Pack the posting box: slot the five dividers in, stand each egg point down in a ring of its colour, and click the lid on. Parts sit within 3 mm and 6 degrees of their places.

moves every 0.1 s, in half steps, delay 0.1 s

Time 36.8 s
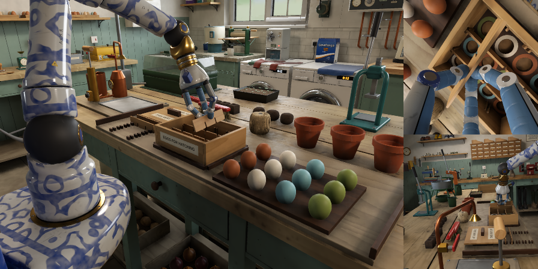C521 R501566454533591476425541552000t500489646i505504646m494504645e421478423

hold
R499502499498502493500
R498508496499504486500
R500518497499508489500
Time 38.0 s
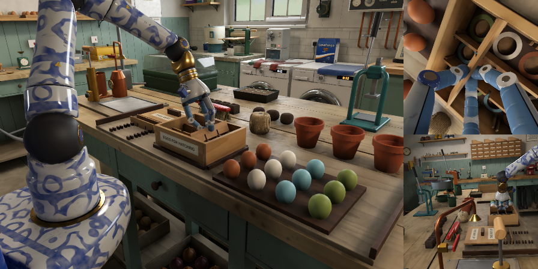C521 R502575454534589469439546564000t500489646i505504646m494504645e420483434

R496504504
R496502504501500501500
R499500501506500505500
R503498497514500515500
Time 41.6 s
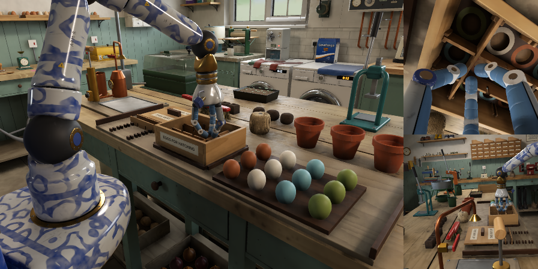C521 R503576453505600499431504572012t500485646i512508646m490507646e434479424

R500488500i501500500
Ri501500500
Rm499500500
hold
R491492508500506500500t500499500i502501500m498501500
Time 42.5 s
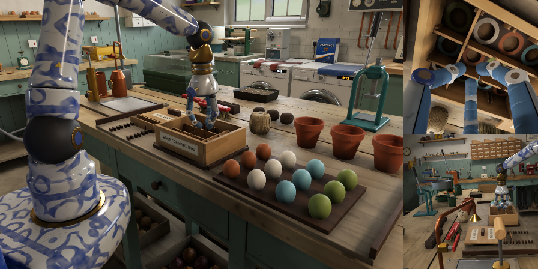C521 R496570459504600499443503582018t500483646i515509646m485509646e428477420

R411490581503564503500e460502515
R409496580504564501500e457506521
R409498580504564501500
R411502581504564504500
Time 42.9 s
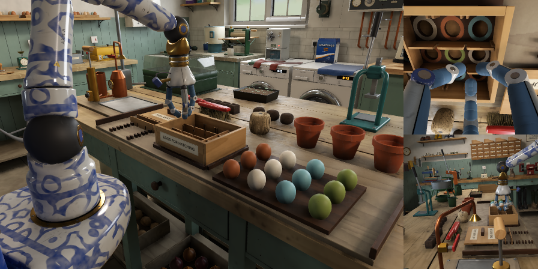C521 R478568475503600499485502599018t500483646i515508646m485509646e420478424

R411504581504564504500
R409506580503566503500
R409510580503566503500e446530545
R412516580503564503500e443536548
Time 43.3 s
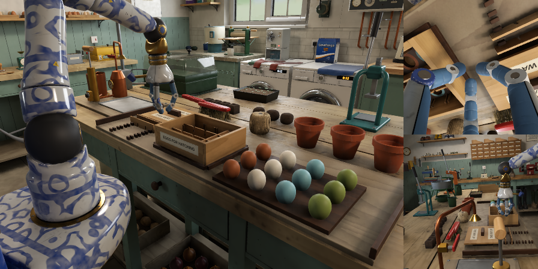C521 R458568492502600499531500595018t500483646i515508646m485509646e410483432

R414526578503564503500e446542548
R428534565503554503500e457540542
R450542544503538503500
R474534523503520503500
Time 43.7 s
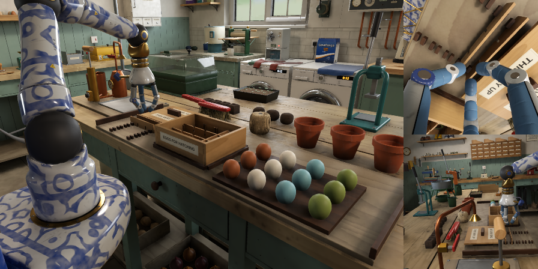C521 R442574506500600499567500575018t500483646i515508646m485509646e400491441

R492518509501508501500
hold
hold
hold
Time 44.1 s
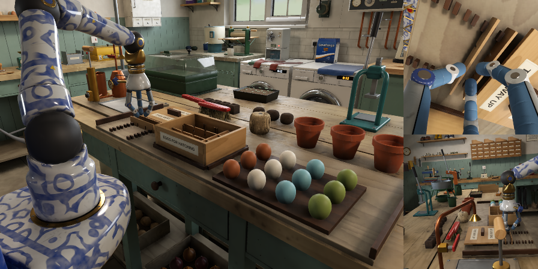C521 R440578508500600500571500570018t500483646i515508646m485509646e400492443

hold
R501512501
R503526503
R501530501
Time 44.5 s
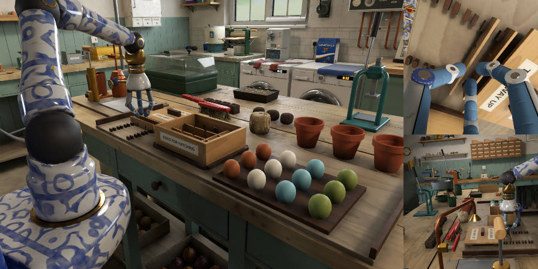C521 R440579508500600500571500571018t500483646i515508646m485509646e400493444

R501524499
R500518497
R499514499
R499508499
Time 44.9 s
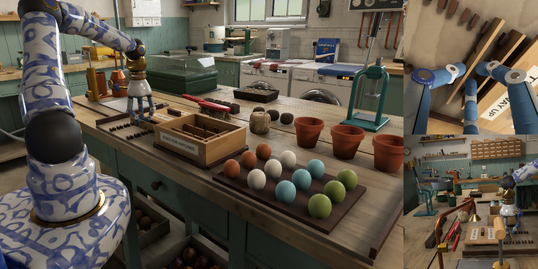C521 R440584508500600500571500571018t500483646i515508646m485509646e400494445

hold
hold
R500500500
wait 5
Rt500504500i496498500m504498500
hold
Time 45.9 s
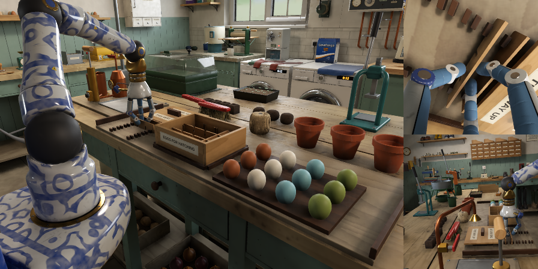C521 R440585508500600500571500571018t500484646i515508646m485509646e399494445

Rt500504500i496498500m504497500
Rt500504500i496497500m504497500
Rt500504500i496497500m504497500
Rt500499500i498498500m505497500
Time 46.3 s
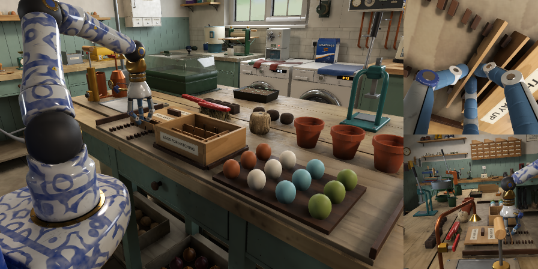C521 R440585508500600500571500571008t500488647i510506647m490506647e399494445

Ri500500499m505497500
Rt500502499i498499499m502498499
Rt500508497i492495496m507496495
Rt500513494i486492492m512492491
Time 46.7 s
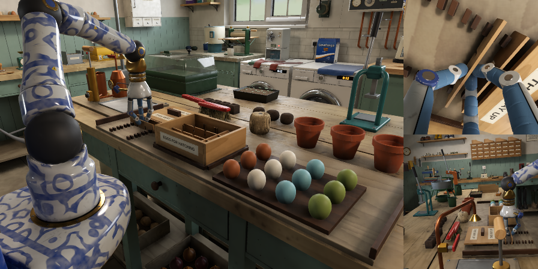C521 R440585508500600500571500571005t500487647i508505646m493505647e399494445

Rt500515493i484490490m515490489
Ri485491490
R501500499t500513493
hold
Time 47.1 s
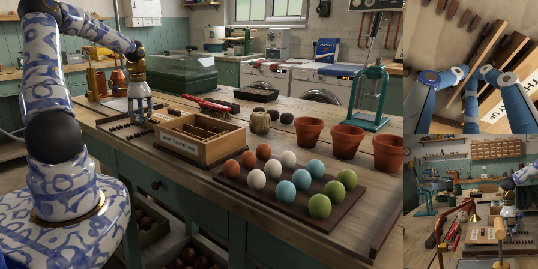C521 R440585508500600500571500571001t500490647i506505646m494505646e399494445

R500500500
hold
hold
R503474497500498500500
R507450493499492499500
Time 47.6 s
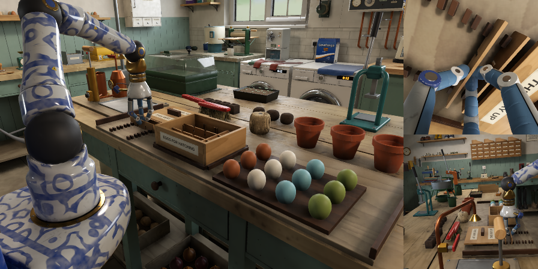C521 R440585508500600500571500571001t500490646i506505646m494505646e400493444

R524438479494470495500
R541440467490450491500e514474472
R555446453488438489500e520472469
R561456444485436489500
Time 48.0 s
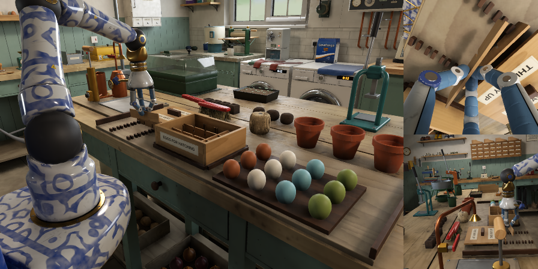C521 R446573503505600497551501586001t500490646i506505646m494505646e403488438

R566466441484434491500
R568470442481434491500
R568474440480436493500
R568476440477436493500
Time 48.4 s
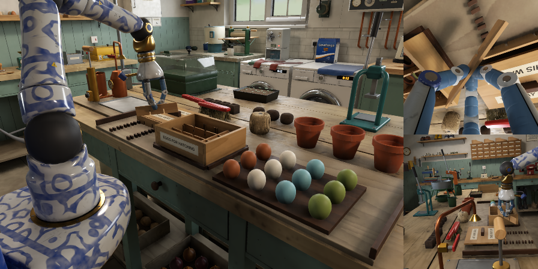C521 R460566491514599490506509599001t500490646i506505646m494505646e410482431

R569480438476436494500
R570482439474436496500e522488479
R570486439473438497500e520490480
R569490438473438497500e522490479
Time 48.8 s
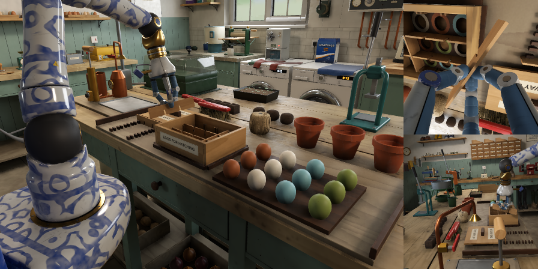C521 R475561478523596483463525589001t500490646i506505646m494505646e415479426

R570498439472438499500
R566508441472442499500
R551522455477458498500
R531530471484474499500
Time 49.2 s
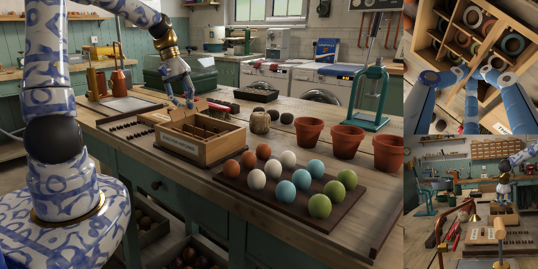C521 R489562466532592477430539560001t500490646i506505646m494505646e419477423

R514522488492488500500
hold
hold
R500500500
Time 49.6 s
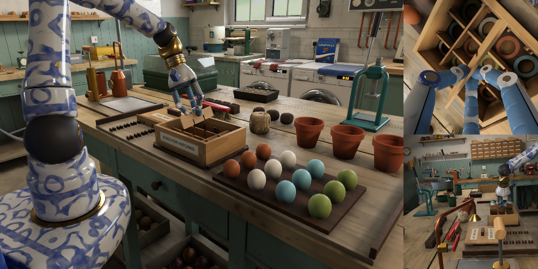C521 R492565463534591475426542552001t500490646i506505646m494505646e420478424

hold
R500502494498498496500
R500506492498498493500
R501518496497504495500
R503528500499512499500
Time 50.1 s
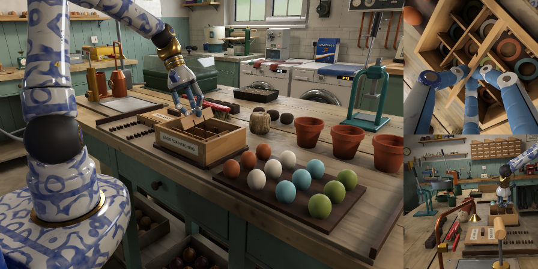C521 R492566462537589475427545551001t500490646i506505646m494505646e419478425

R503530503500518500500
R501524501500522500500
R501520501500518500500
R500520503500512500500
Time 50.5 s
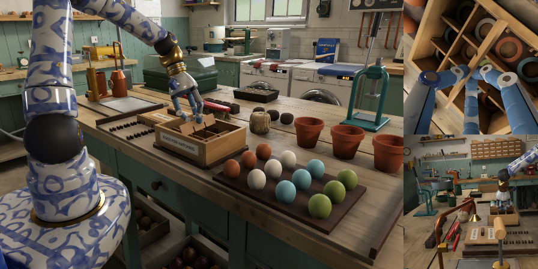C521 R493572463534589469434546560001t500490646i506505646m494505646e419482432

R500516500
R499510501500502500500
R497506503
R496504504
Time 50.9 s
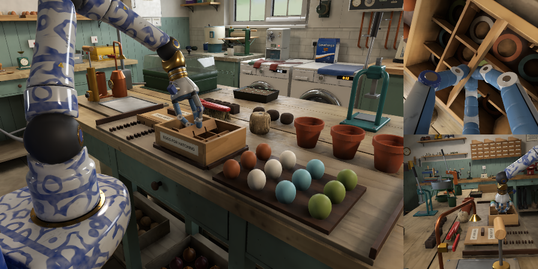C521 R492575463532589468437546563000t500490646i506505646m494505646e419483434

R497502503503500503500
R499500501506500505500
R503498497515500513500
R507496493521500522500
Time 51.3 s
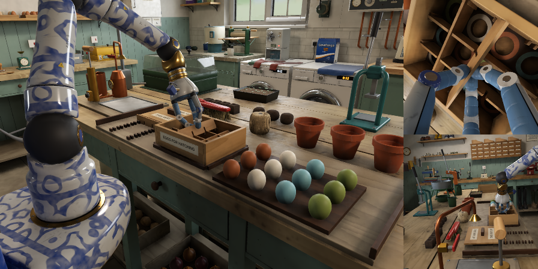C521 R492575464530591470436542564000t500490646i506505646m494505646e421482432

R509496490525500526500
R509496492524500521500
R505496494515500513500
hold
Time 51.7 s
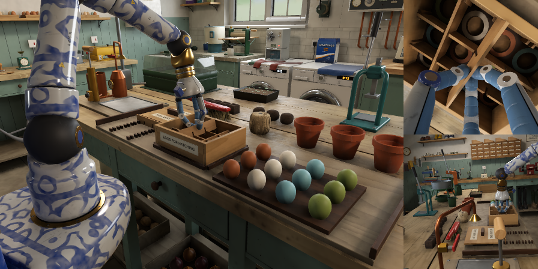C521 R493575462515598486431521569000t500490646i506505646m494505646e427479425

R500500500501500501500
hold
R501500499501500501500
R504502496509500511500
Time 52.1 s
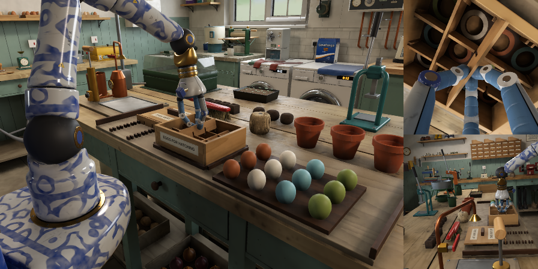C521 R493575462514598487430519569000t500490646i506505646m494505646e427479425

R508504491517500518500
R508508491515500516500
R504512496510500509500
R501516499506500505500e505504510
